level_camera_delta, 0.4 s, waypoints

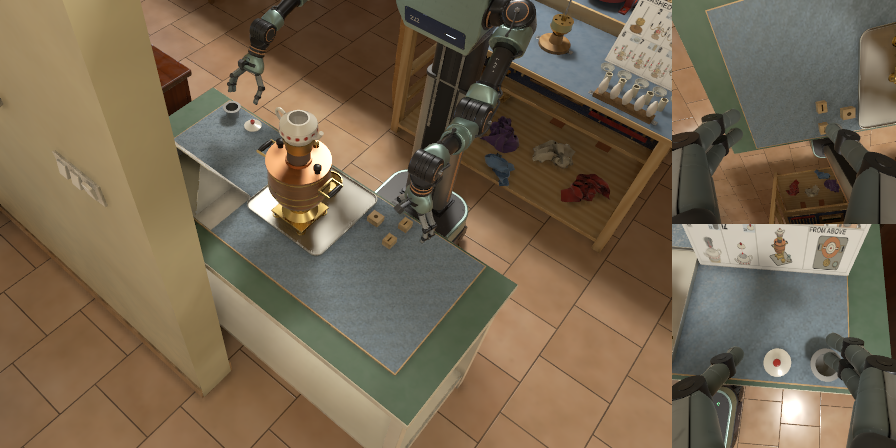R -280 1489 1717, -31 85 -42, -84 -4 54, 89, tips 0 -54 146, 12 53 147, -12 52 147. L 264 1351 1035, 0 100 -1, -57 1 82, 92, tips 0 55 145, 12 -55 146, -12 -54 147. Base. Camera 1664, 3 80 61, 100 -4 0

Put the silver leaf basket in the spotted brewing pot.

R460561582508530498493t500502500i500497499m500498500 L500500500500500500499t500500500i500500500m500499500 B500500500
